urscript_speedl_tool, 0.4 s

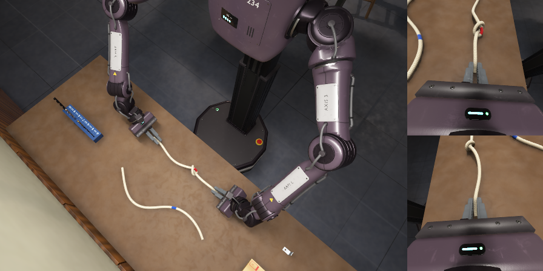R -194 1072 408, 57 65 -50, -66 0 -75, 8. L 56 1072 189, -58 64 51, 66 0 75, 8. Base. Camera 1943, 1 93 37, 100 -1 0

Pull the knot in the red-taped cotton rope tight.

speedl(in_tool([0.000, 0.000, -0.001, 0.00, 0.00, 0.00]), a=5) # right
rq_move(150) # right
speedl(in_tool([0.000, 0.000, 0.000, 0.00, -0.01, 0.00]), a=5) # left
rq_move(136) # left
set_base([0.000, 0.000, 0.000])
